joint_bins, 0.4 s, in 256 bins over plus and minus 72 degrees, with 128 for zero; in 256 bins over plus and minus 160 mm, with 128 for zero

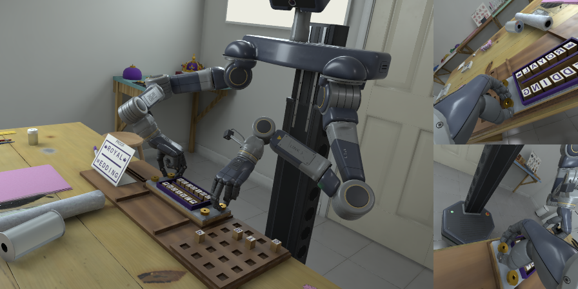R joints 41 74 -92 79 114 -92 -101, 405 -143 51, -5 5 -100, -74 67 7, 22, tips 15 28 124, 24 64 126, 6 65 126, -10 40 66, -21 39 60. L joints 48 40 -98 125 3 -98 68, 402 101 53, 7 -1 -100, -99 -12 -7, 22, tips 15 -29 125, 24 -65 126, 6 -67 125, -10 -40 65, -22 -39 59. Torso joints 487. Base. Camera 1062 742 530, -66 -69 -32, -74 66 10

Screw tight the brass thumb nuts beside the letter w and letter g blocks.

154 123 125 152 120 161 174 11 129 135 126 127 125 127 128 126 127 128 128 125 129 128 127 156 153 117 129 172 182 79 11 129 121 125 127 130 127 128 132 127 128 128 126 129 127 126 129 128 128 128
